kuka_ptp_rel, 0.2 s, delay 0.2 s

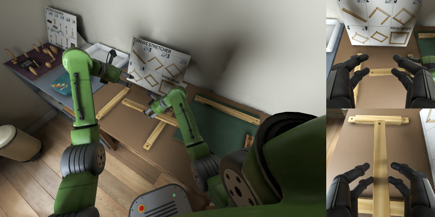R joints 1 -28 70 66 56 -97 76, 553 -94 85, 43 43 -79, 70 -71 0, 46, tips 18 -31 147, 18 31 146, -18 24 146, -18 -23 146. L joints -10 12 63 52 63 -116 98, 650 -10 263, 41 -49 -77, -76 -64 0, 53, tips 18 35 146, 18 -35 146, -18 -34 146, -18 34 146. Torso joints 647. Base. Head -19 54. Camera 103 -24 724, 55 -19 -81, -32 -95 0

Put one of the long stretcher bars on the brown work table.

R: PTP_REL {A1 -6.83, A2 1.74, A3 -0.52, A4 -1.43, A5 -4.92, A6 3.30, A7 4.81}
R: GRIP(46.1)
L: GRIP(53.5)
